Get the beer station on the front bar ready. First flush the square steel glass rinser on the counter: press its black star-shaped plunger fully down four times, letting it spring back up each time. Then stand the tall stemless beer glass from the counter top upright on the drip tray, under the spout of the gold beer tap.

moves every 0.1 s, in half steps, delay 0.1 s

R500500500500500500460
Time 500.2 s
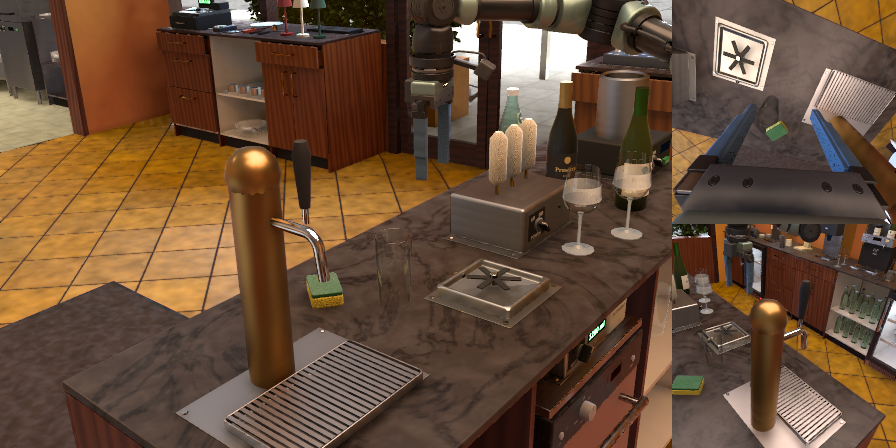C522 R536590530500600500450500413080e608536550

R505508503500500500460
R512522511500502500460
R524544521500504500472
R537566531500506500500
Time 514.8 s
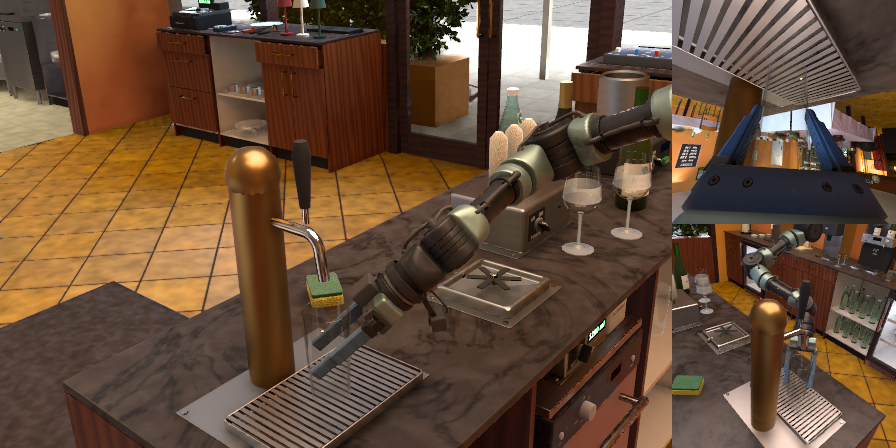C522 R486641474426567500500500400063e584584528

R503502502500500500500
hold
hold
R500504500500500500517
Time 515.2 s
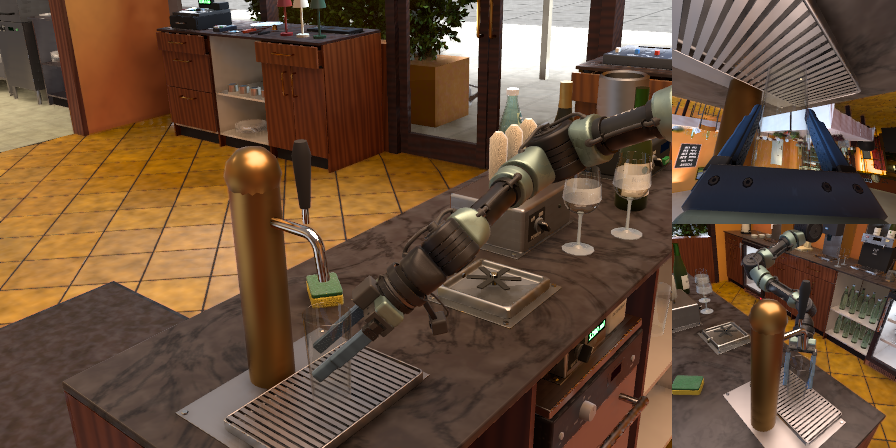C522 R487641474426567500500500400063e584585529

hold
hold
hold
hold
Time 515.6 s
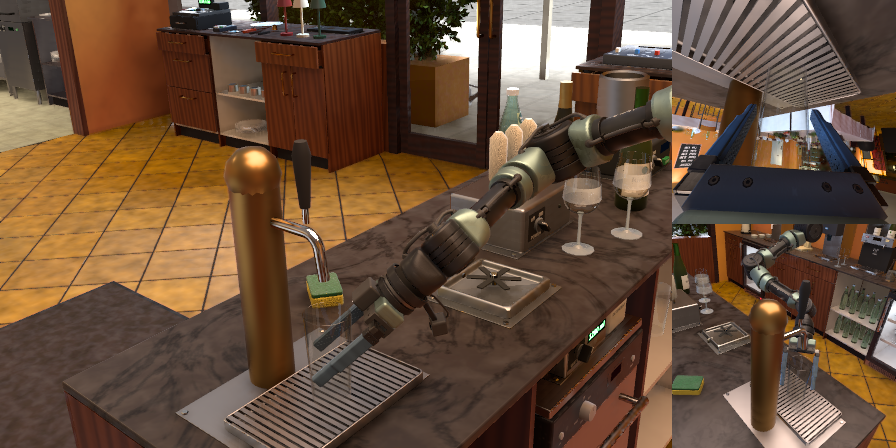C522 R487642474426567500500500400080e584585529

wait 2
R510496500
R524492500
R543484501
R558478501
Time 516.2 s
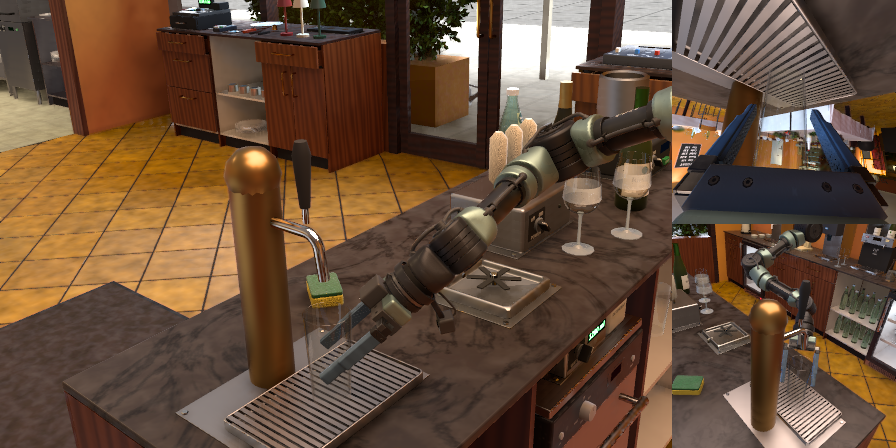C522 R490641474426567500500500400080e586585530

R568472501e534494531
R573468500e533488533
R573464500
R565466501
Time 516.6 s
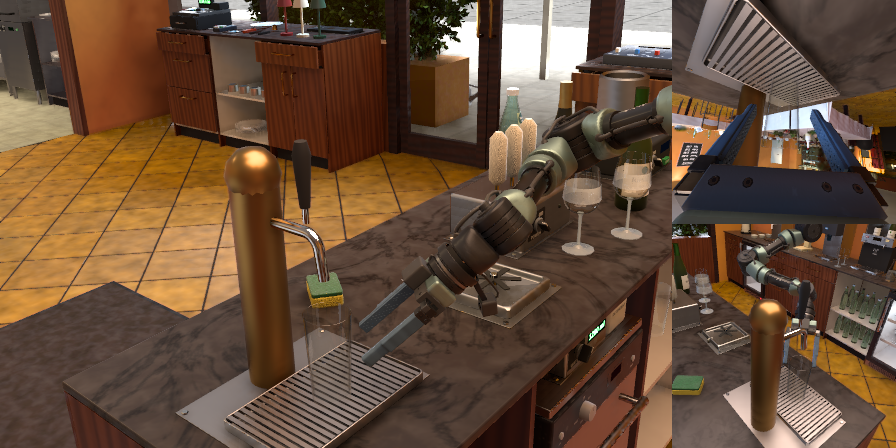C522 R508633474425567500500500400080e595584538

R548474501
R529484500
R513494499
hold
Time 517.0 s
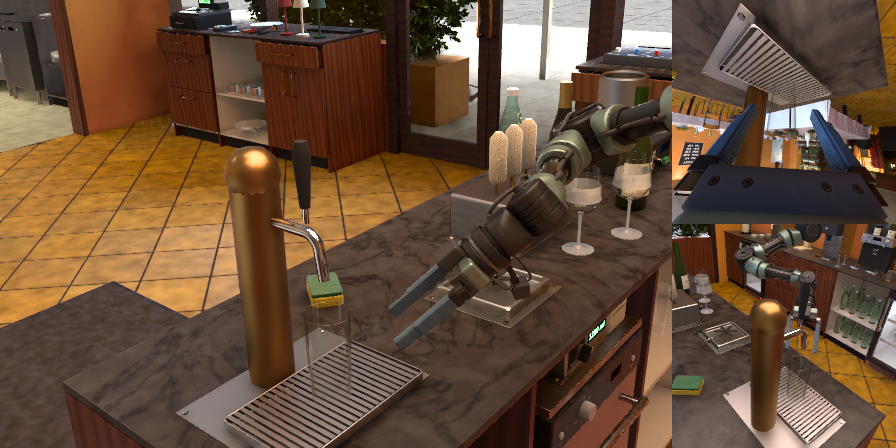C522 R515629474426567500500500400080e599583540

R500500500
hold
hold
hold
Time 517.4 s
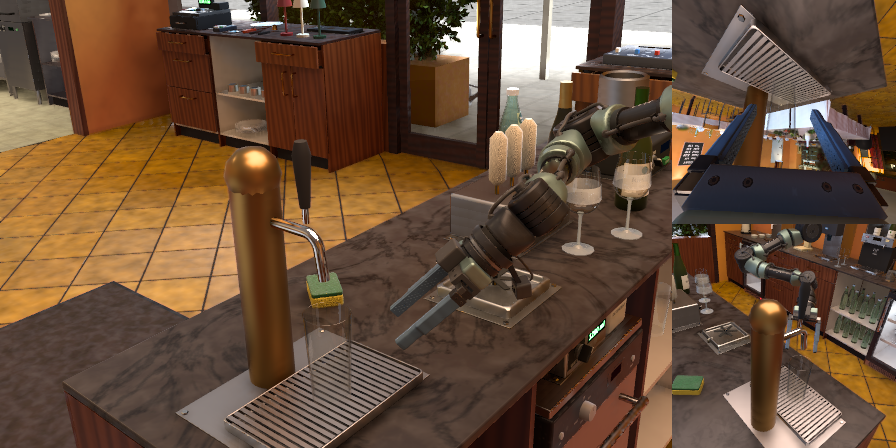C522 R515629474426567500500500400080e599583540

hold
hold
hold
hold
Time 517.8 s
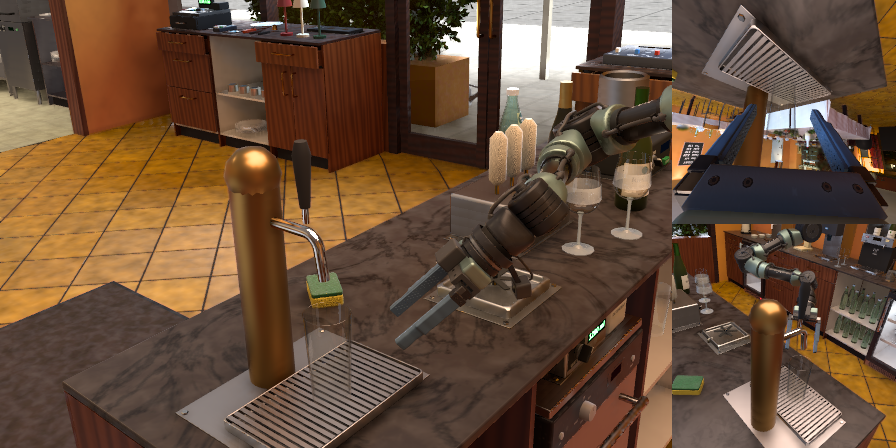C522 R515629474426567500500500400080e599583540

done
